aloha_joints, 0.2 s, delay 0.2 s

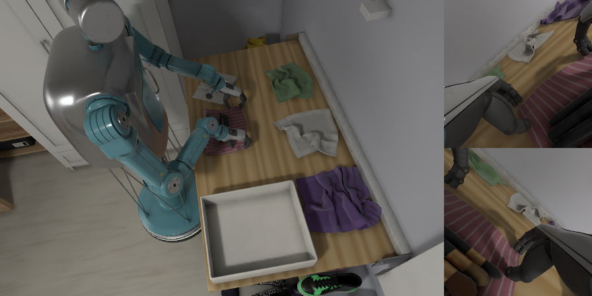R joints 16 14 -52 96 -17 -72 65, 420 -71 797, 5 2 -100, 99 -13 5, 40, tips 15 20 124, 21 74 125, 4 74 125. L joints 16 25 -41 100 9 -60 40, 447 137 815, -1 -9 -100, -99 12 0, 39, tips 15 -20 124, 21 -74 125, 4 -74 125. Torso joints 390. Base. Camera 328 -798 1915, 1 55 -84, 98 -18 -11
[0.287, 0.444, -0.707, 1.740, 0.151, -1.042, 0.700, 0.41, 0.015, -0.020, 0.124, 0.021, -0.074, 0.125, 0.004, -0.074, 0.125, 0.285, 0.244, -0.916, 1.672, -0.289, -1.253, 1.134, 0.41, 0.015, 0.020, 0.124, 0.021, 0.074, 0.125, 0.004, 0.074, 0.125, 0.390, 0.000, 0.000, 0.000]

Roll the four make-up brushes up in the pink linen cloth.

[0.288, 0.443, -0.707, 1.739, 0.152, -1.042, 0.699, 0.41, 0.015, -0.020, 0.124, 0.021, -0.073, 0.125, 0.004, -0.074, 0.125, 0.285, 0.240, -0.917, 1.655, -0.295, -1.242, 1.137, 0.38, 0.015, 0.024, 0.124, 0.021, 0.071, 0.125, 0.004, 0.074, 0.125, 0.390, 0.000, 0.000, 0.000]
